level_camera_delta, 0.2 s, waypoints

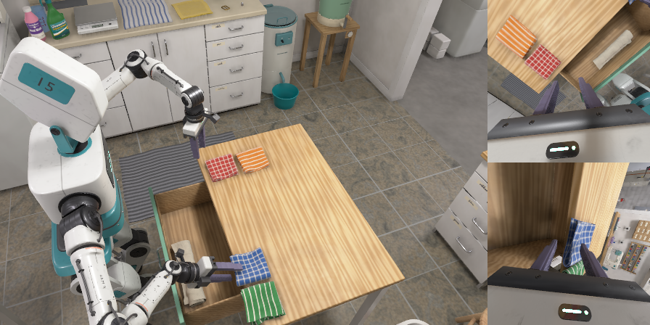R -29 1269 595, 77 57 27, 54 -82 19, 60. L -167 1046 994, 0 100 0, -30 0 -95, 51. Base. Camera 2077, 0 75 66, 100 -1 0

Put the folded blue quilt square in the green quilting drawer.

R505499496500500500500 L500500500 B500500500
